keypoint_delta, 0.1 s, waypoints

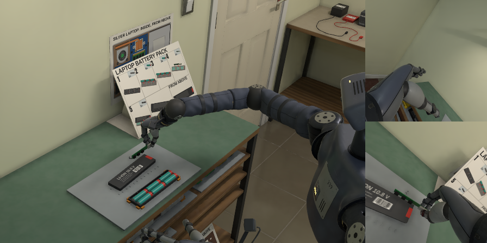R -55 1043 1420, 3 100 3, -78 0 62, 2, tips 15 38 125, 24 55 126, 6 55 126, -9 41 58, -21 40 53. L 15 799 754, -58 17 80, 81 23 54, 96, tips 15 12 123, 21 -106 124, 4 -106 125, -13 -107 122, -28 -104 102. Camera 1113, 4 55 83, 100 -7 0

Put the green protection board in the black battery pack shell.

R514492456489500496496500490t502517494i498492497m500492496r499501498l500501498 L500500500500500500500500499
